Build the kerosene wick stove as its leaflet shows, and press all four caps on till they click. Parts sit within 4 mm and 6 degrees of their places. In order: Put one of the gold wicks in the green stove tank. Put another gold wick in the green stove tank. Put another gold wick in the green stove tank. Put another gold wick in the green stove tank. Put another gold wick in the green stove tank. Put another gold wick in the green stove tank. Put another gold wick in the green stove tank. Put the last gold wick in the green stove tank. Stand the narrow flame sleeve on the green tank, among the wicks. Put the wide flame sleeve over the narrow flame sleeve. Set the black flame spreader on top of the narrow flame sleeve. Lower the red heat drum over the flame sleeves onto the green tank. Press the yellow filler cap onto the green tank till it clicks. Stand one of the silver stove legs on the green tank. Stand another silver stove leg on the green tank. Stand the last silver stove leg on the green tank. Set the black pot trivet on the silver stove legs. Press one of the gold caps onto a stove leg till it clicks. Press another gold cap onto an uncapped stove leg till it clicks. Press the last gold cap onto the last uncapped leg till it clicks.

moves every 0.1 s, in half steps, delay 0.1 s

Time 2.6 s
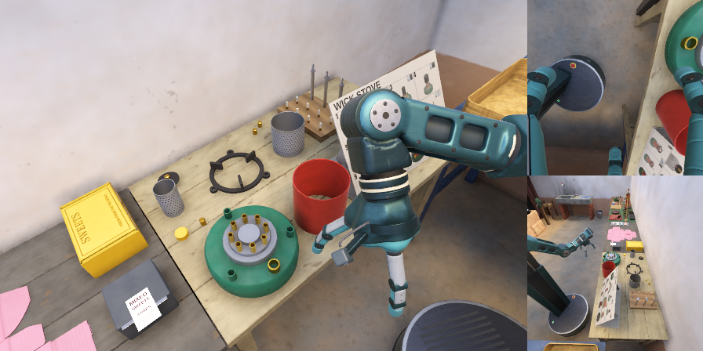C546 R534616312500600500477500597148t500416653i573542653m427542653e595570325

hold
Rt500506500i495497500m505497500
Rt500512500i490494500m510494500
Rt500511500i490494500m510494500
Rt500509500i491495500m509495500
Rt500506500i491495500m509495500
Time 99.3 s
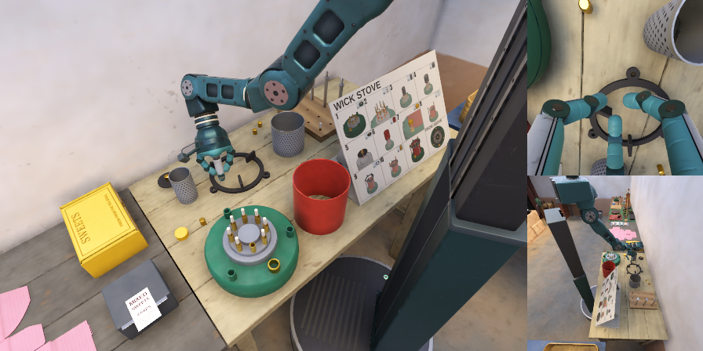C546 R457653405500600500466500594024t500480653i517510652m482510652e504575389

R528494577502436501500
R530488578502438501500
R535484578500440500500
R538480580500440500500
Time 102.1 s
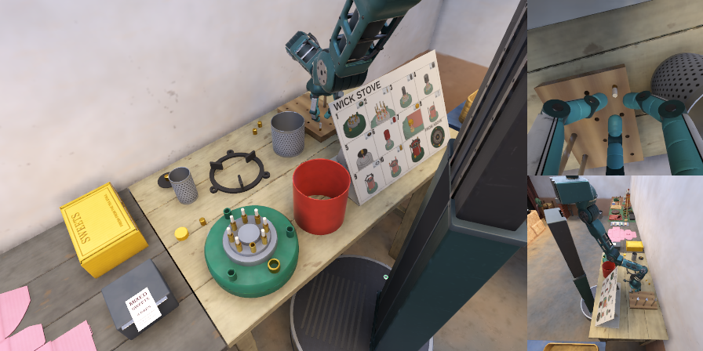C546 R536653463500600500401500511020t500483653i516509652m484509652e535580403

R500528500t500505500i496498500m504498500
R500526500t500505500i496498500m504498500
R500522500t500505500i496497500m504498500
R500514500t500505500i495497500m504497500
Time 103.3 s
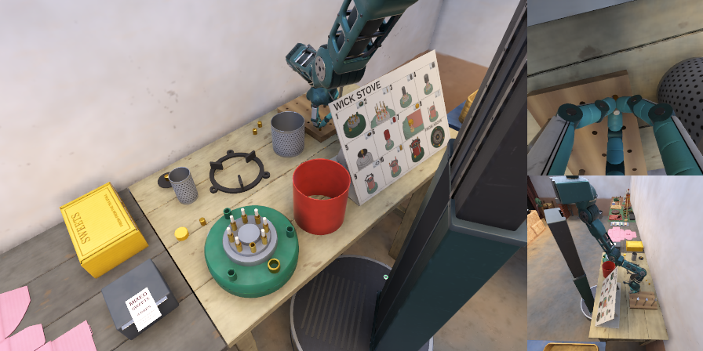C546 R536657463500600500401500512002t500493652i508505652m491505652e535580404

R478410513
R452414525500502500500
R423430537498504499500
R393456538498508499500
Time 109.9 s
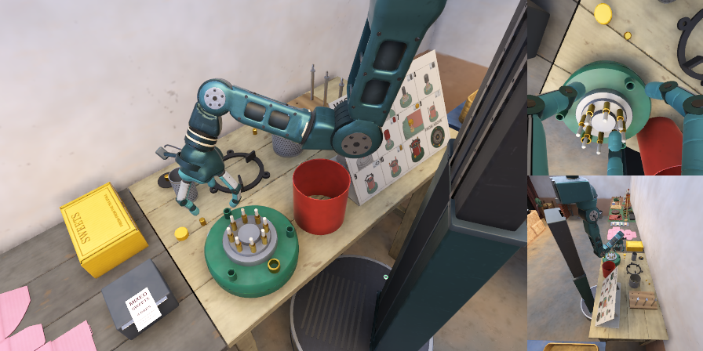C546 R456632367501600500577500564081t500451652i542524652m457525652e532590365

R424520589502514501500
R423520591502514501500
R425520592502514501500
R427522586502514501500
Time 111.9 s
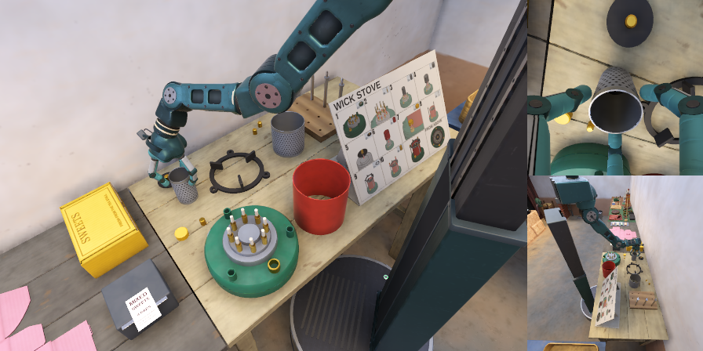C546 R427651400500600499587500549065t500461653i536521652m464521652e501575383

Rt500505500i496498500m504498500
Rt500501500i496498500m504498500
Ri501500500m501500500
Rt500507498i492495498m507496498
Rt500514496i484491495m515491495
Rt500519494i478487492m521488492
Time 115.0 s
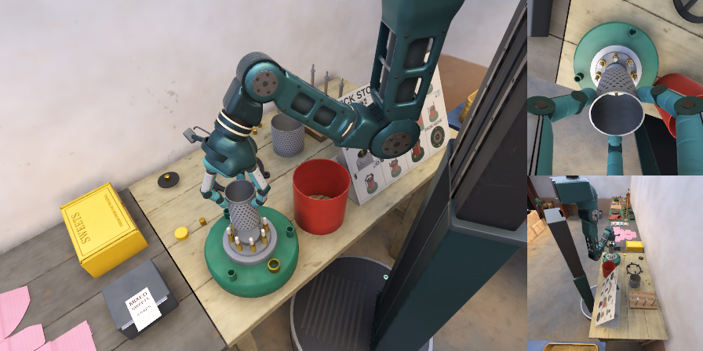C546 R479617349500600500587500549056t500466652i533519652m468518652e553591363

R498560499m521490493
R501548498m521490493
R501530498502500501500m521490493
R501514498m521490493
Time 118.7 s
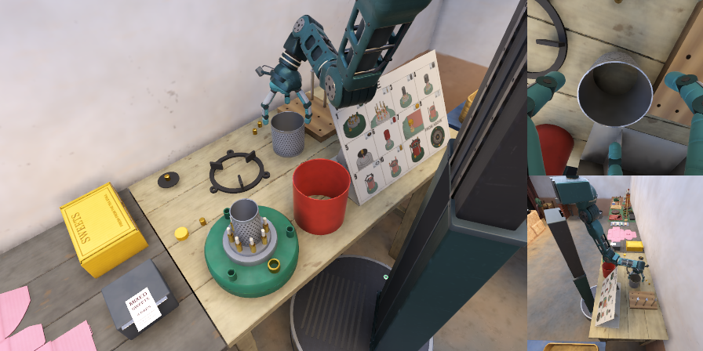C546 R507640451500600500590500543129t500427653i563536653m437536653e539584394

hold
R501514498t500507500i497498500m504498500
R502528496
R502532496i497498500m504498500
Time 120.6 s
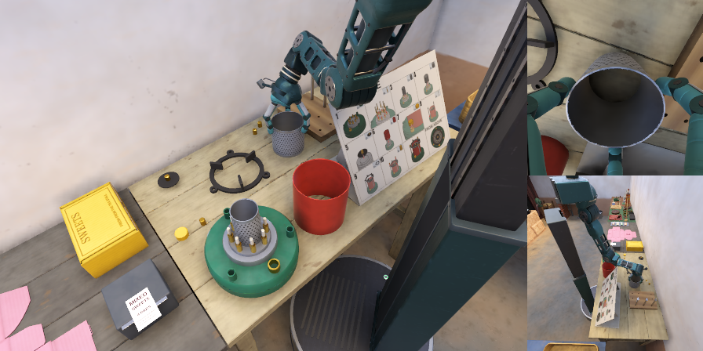C546 R507648450500600500590499544102t500440653i552530653m449529653e539585394

R493444479496502504500
R486428457495502506500
R476428427495500506500
R466436402495498509500
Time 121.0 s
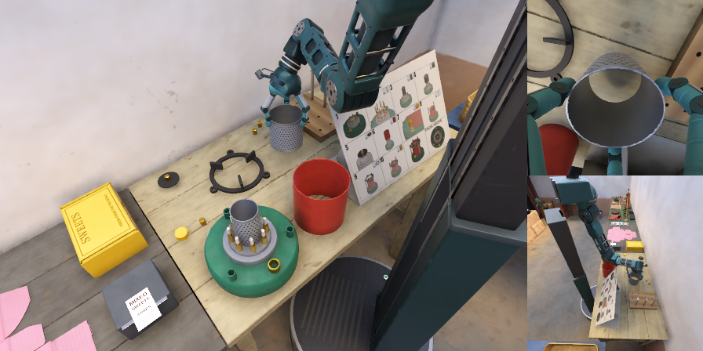C546 R505636444497600498590503543102t500440652i552530653m449529653e540587387

R461444391495498509500
R459446390496498507500
R458446392495498506500
R459444394492496507500
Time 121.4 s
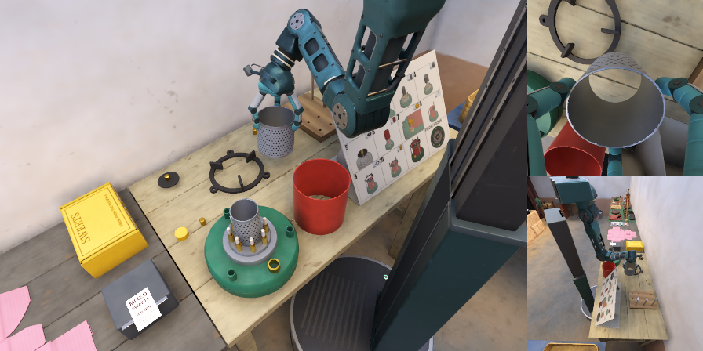C546 R496624420492600495589509544102t500440652i552530653m449529653e542590372

R459442394492492507500
R461440395492490507500
R461438395491490504500
R464440394490488502500
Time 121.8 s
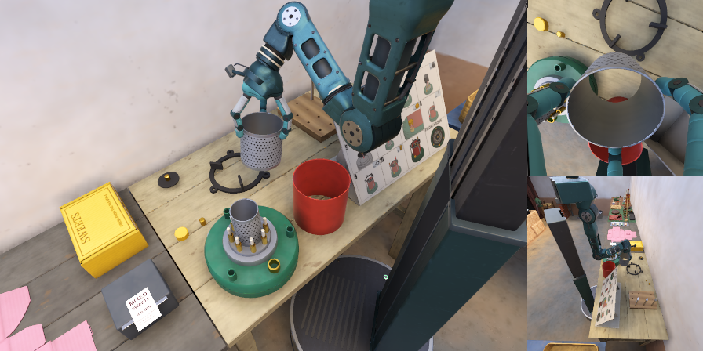C546 R488611397488599490586516548102t500440652i552530653m449529653e544591366

R465444393491486500500
R466450391493484496500
R467460387497482492500
R471472385503482490500
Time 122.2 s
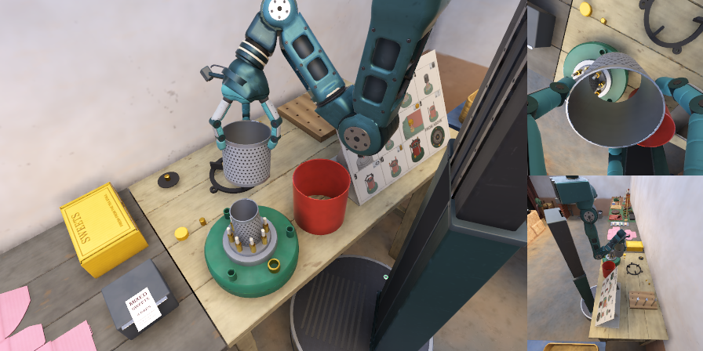C546 R481600373492598484581516557102t500440652i552530653m449529653e540591366

R477488390511482492500
R489500402517480493500
R497508431520484496500
R502510461518490500500
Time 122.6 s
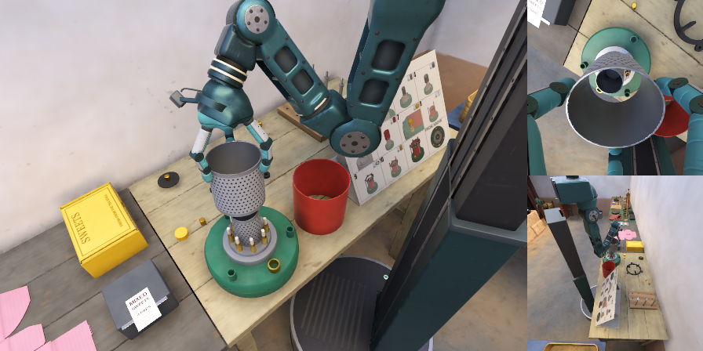C546 R478598353500600492574506567102t500440652i552530653m449529653e535590364

R504506484511496501500
hold
R499500502
hold
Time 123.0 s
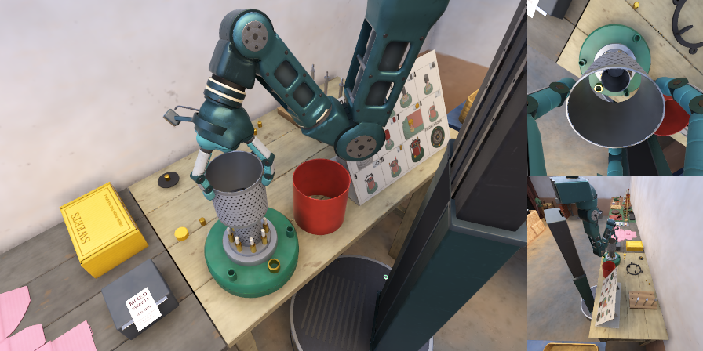C546 R479599348500600501571499570102t500440652i552530653m449529653e536590362

R500502500
R500516500
R500534500
R502554501
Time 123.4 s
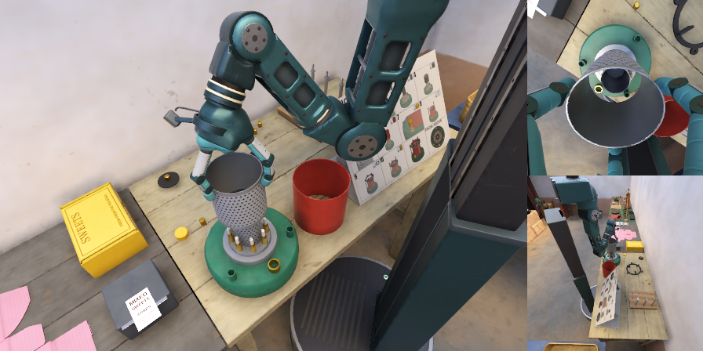C546 R478601348500600501571499571102t500440652i552530653m449529653e537590362

R502568501
R502576501
R503576499499500502500
R503568499
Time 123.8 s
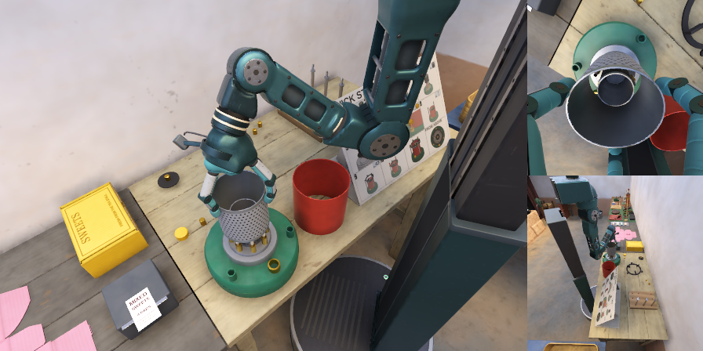C546 R479617349501600500571499571102t500440652i552530653m449529653e550591363

R502556501
R500538500
R501522498
R501510498
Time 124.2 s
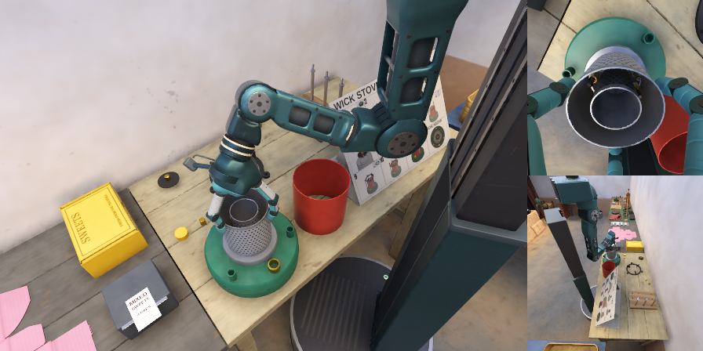C546 R479628348500600500571500570102t500440652i552530653m449529653e554591363

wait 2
R500502500t500512500i483490499m517490499
Rt500504500i494497500m506497500
Rt500499500i501500500m499500500
Rt500499500m499501500
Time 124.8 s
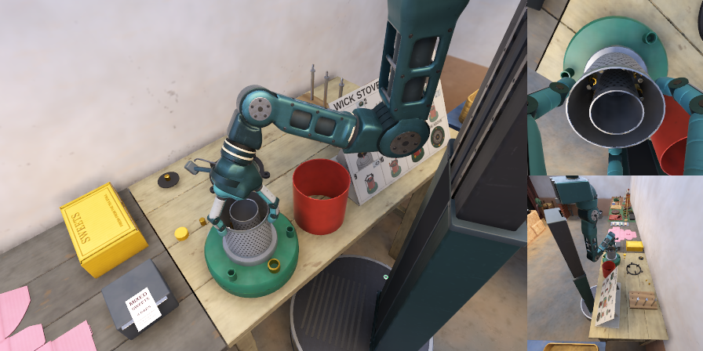C546 R479629348500600500571500570104t500440653i553531652m449530653e555591363

Rt500498500i501501500m499501500
R500498500t500498500i502501500m498501500
R500480500t500494500i505503500m495503500
R499462502500498500500t500491500i508505500m491505500
R495456506500496500500i506503500
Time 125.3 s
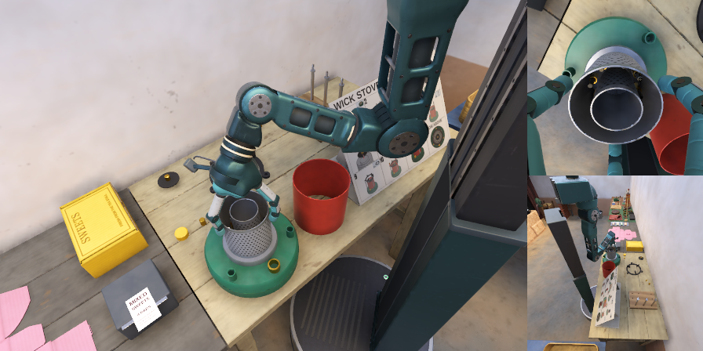C546 R479626348500600500571500571114t500434653i557533653m444532653e554591363

R488462510500496500500
R490476506
R496492503499498497500
hold
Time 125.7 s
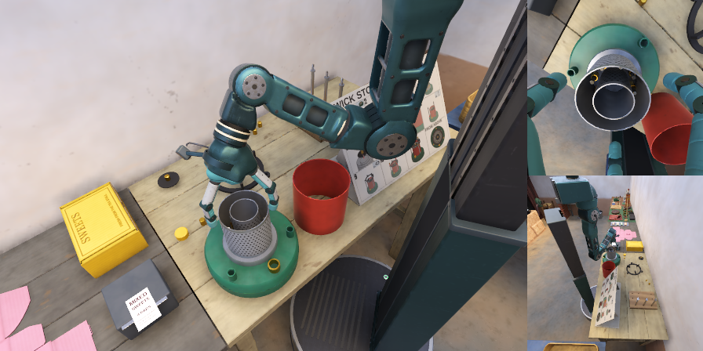C546 R477620350500600500569500572126t500429653i561535653m438536653e549591363

R502500501500500500500
hold
R499500502500498500500t500504500i498499500m502499500
R487492512500494500500t500509500i493496500m507496500
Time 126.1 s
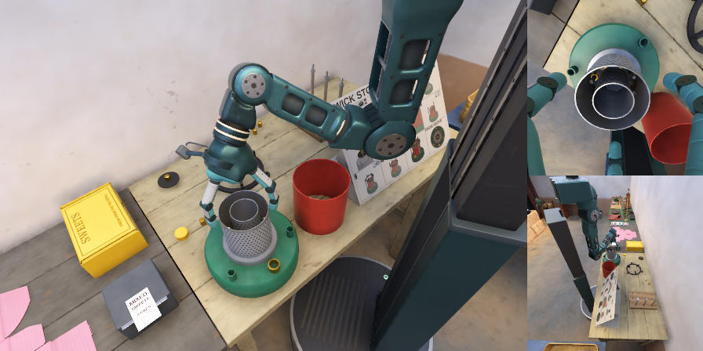C546 R477620350500600500569500573125t500429653i561535653m439535653e549591363

R471486526500486500500t500512500i490494500m510494500
R448488545500476500500t500509500i490494500m510494500
R428496562500466500500t500506500i490494500m510494500
R419510571500458500500t500504500i490494500m510494500
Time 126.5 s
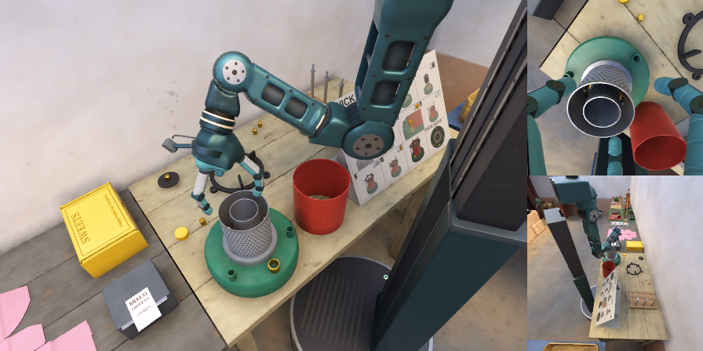C546 R467618359500600500555500583099t500441653i550529653m450529653e535590364

R421524572500456500500t500504500i490494500m510494500
R426542566500454500500t500506500i490494500m510494500
R434560559502454501500t500508500i490494500m510494500
R449576548502452501500t500509500i490494500m510494500
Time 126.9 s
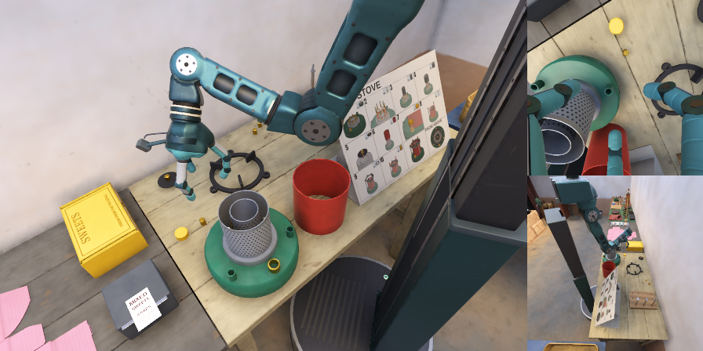C546 R451627373501600500524500597076t500448653i538522653m462522653e516585372

R463586537501450503500t500512500i489494500m511494500
R479588532499444502500t500512500i489494500m511494500
R493582532500438500500t500512500i494497500m506497500
R502564537502434501500t500512500i495497500m505497500
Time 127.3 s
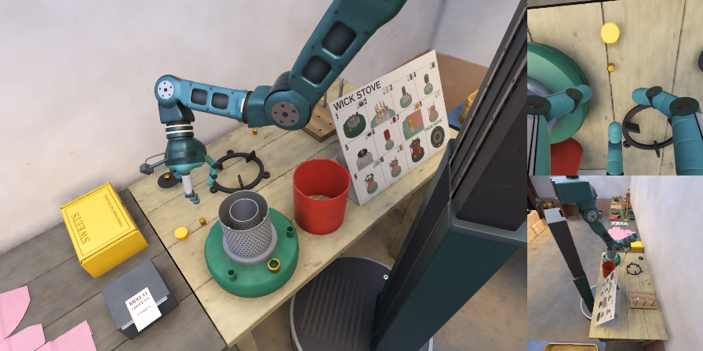C546 R446645381501600500483501599048t500463653i526515653m474515653e504578377

R508546542501430503500t500503499i498499499m502499499
R512526547499426502500t500504498i491495497m509495497
R511512550500426500500t500503500i499499500m502499500
R509500554500426500500t500503501m500500501
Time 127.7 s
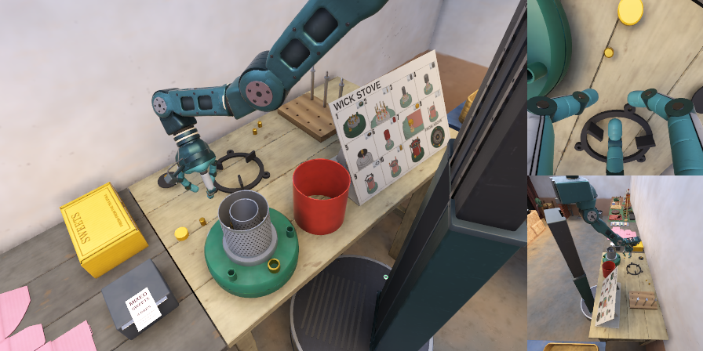C546 R448652391500600500435500576035t500470651i520512651m480512651e494570383

R508492555500424500500t500503501
R503484555500426500500t500502499i497498499m503499499
R500478554500426500500t500508497i489493495m511494495
R497474555502426501500t500501500i501500500m499501500
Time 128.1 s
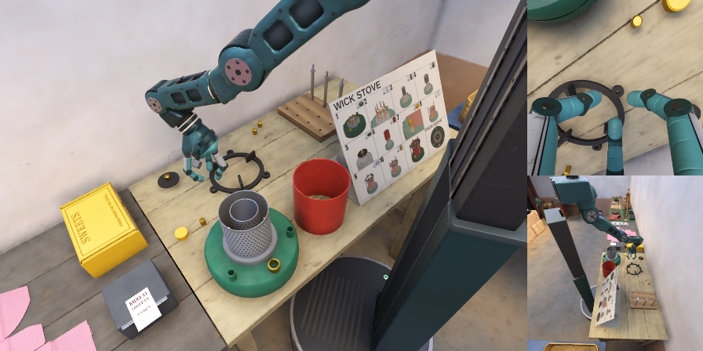C546 R449649404500600499405500530029t500474651i519511651m481511651e487562387

R494470553503428499500
R488464550503428499500
R481456546500430500500t500499501
R473452540500432500500
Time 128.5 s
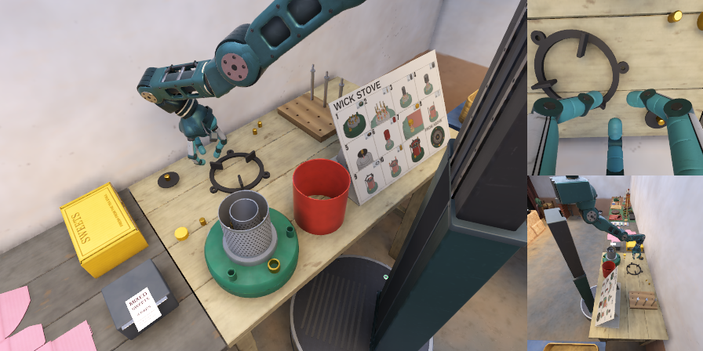C546 R446641415500600499403500477035t500473652i522513652m478513652e487562387

R461444534502434501500
R446436522502438501500
R436430510501444498500
R428424497501450498500
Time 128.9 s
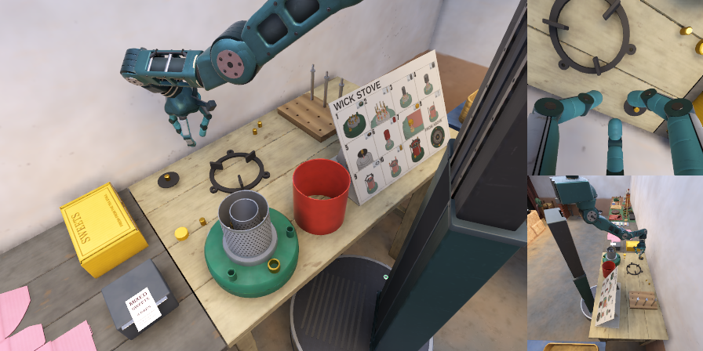C546 R437629420500600500420499440036t500473653i522513652m477513652e485560387

R424418486500456500500
R427414476499460502500
R436410472499460502500
R451410469502458501500
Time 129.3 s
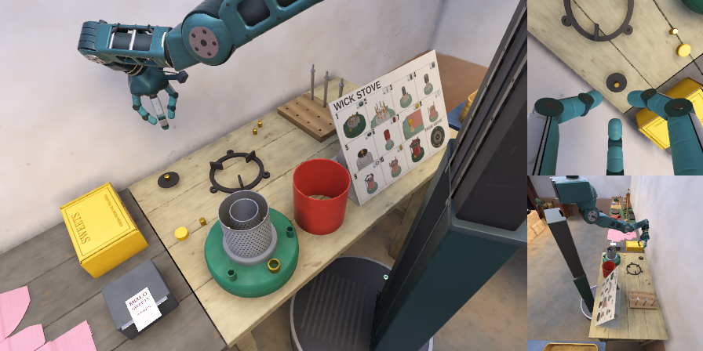C546 R422611417500600499444499417036t500473653i523513652m477513652e476548384

R467414468502458501500
R484434474500466500500
R495456484500476500500
R501478494500486500500
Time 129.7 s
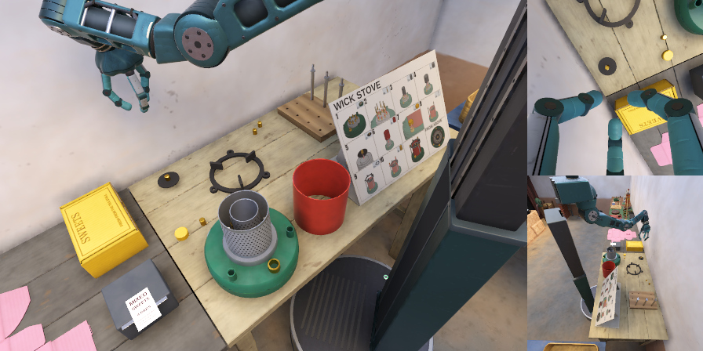C546 R415594410500600500471500404036t500473653i523513652m477513652e474547379

hold
hold
hold
R500504500
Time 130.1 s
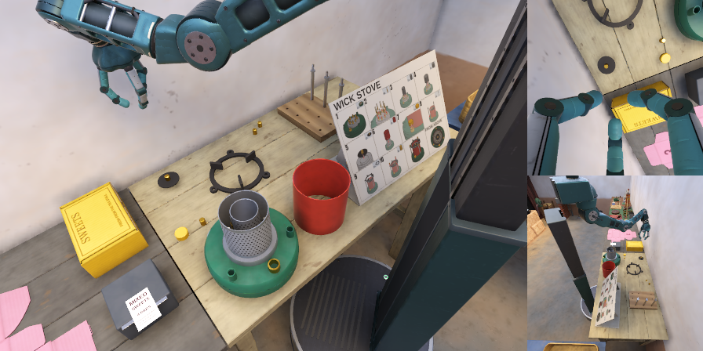C546 R416593410500600500473500404036t500473653i523513652m477513652e474548379

R501510498e499508502
R501520498e500520500
R500530500e499532502
R499538502e499538502
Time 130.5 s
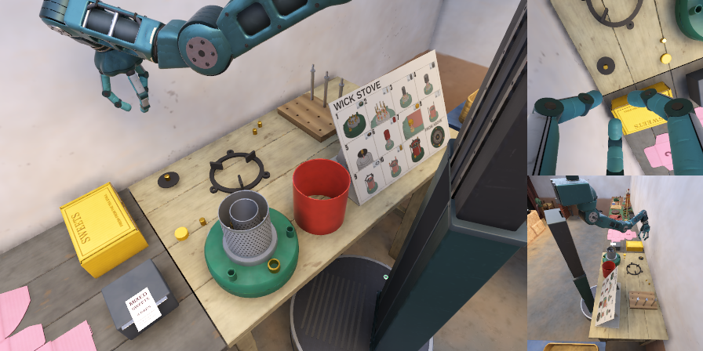C546 R416596410500600500473500404036t500473653i523513652m477513652e474550379

R499546502e499542502
R500552500e502544501
R501548498e500542500
R501540498e500538500
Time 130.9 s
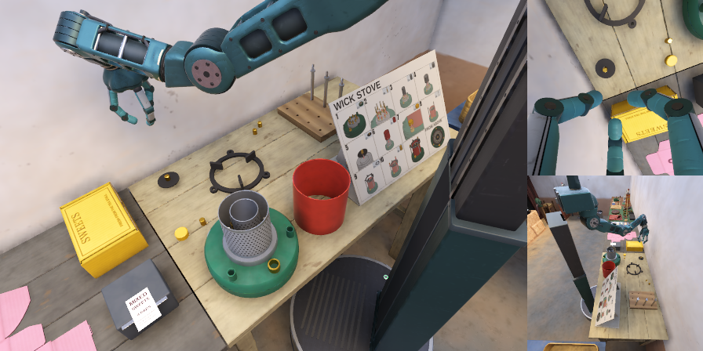C546 R416607410500600500473500404036t500473653i523513652m477513652e474559379

R500532500e499536502
R500536500e499538502
R500538500e499538502
R500538500e499538502
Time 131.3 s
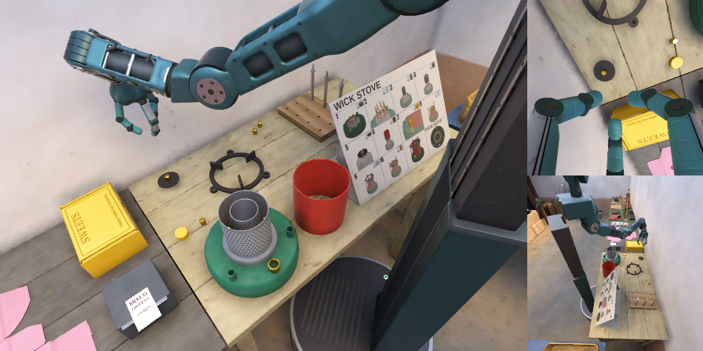C546 R416616410500600500473500404036t500473653i523513652m477513652e474569379

R500538500e499538502
R500538500e499538502
R500538500e499538502
R500536500e499538502
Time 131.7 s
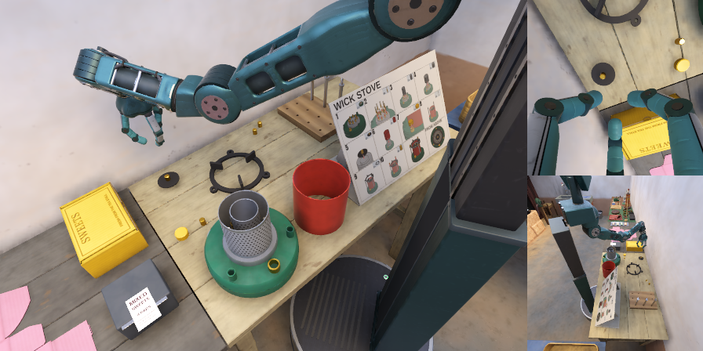C546 R416623410500600500473500404036t500473653i523513652m477513652e474576379

R500538500e499538502
R500538500e499538502
R500538500e499538502
R500538500e499538502
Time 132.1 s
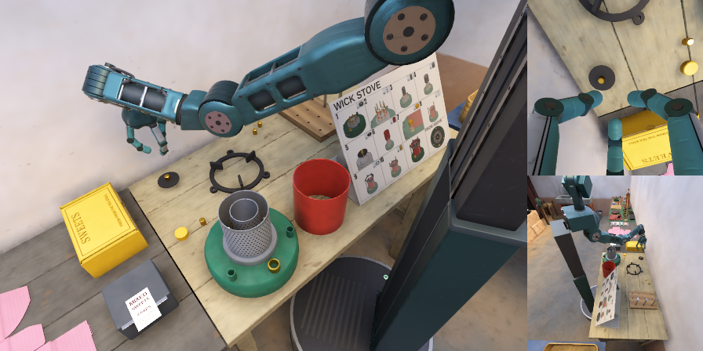C546 R416633410500600500473500404036t500473653i523513652m477513652e474586379

R500538500e499538502
R500538500e500540500
R500540500e499540502
R500540500e499540502
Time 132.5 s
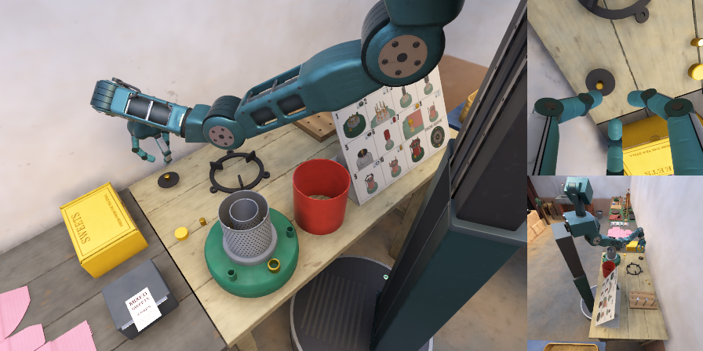C546 R416641410500600500473500404036t500473653i523513652m477513652e474595379

R500536500e499540502
R500530500e499538502
R500520500e499528502
R500510500e499514502
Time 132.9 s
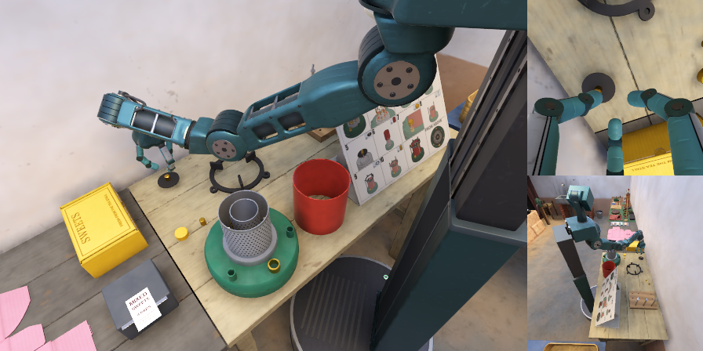C546 R415648410500600500473500404036t500473653i523513652m477513652e474602379

hold
hold
R495506506500488500500
R487516516498474499500
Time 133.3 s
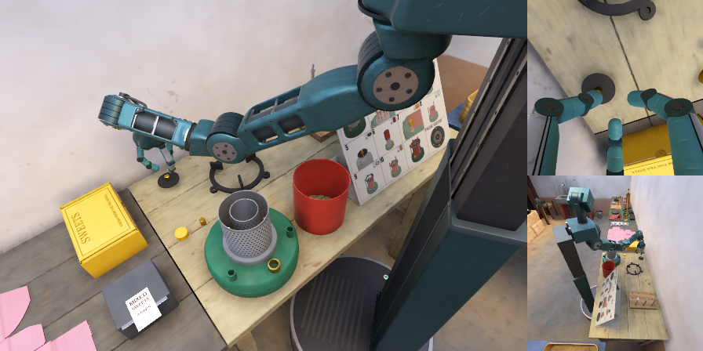C546 R415648411500600500476500403036t500473653i523513652m477513652e474603379

R478528525498460499500
R473538531500452500500
R478540527501460503500
R485534517501472503500
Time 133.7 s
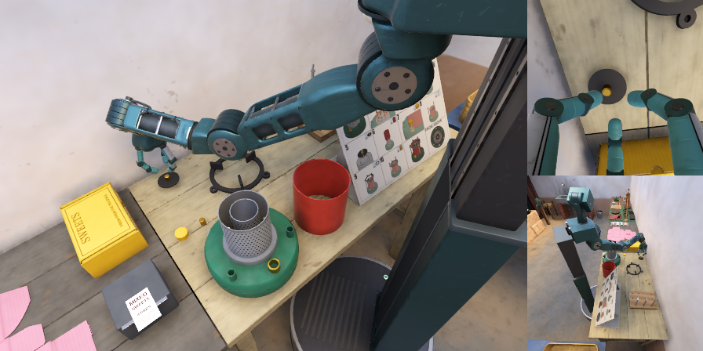C546 R410655416501600500506500400036t500473653i523513652m477513652e475603382

R492522507
R498508504500496500500
hold
R500500500
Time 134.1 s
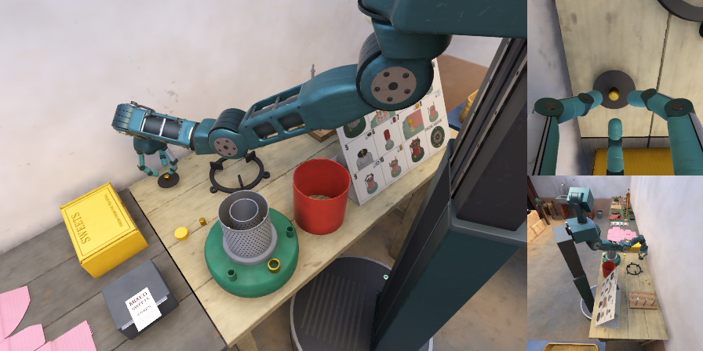C546 R409658417501600500513499401036t500473653i523513652m477513652e475603382

R500502500
R498514499
R498526499502500501500
R497530501
R499530502
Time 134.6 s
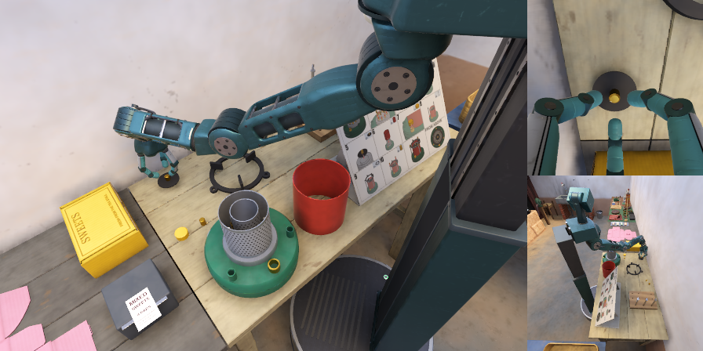C546 R409662417500600500513500401036t500473653i523513652m477513652e475603382

R500526500
R500522500
R500514500
hold
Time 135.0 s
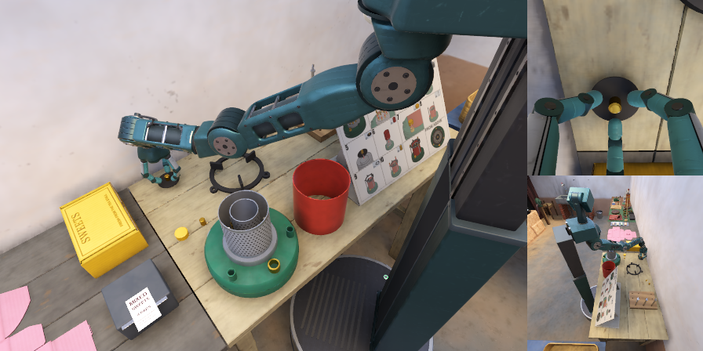C546 R409667417500600500513500401036t500473653i523513652m477513652e474602382

hold
hold
Rt500505502i496497501m504497501
hold
Rt500506501
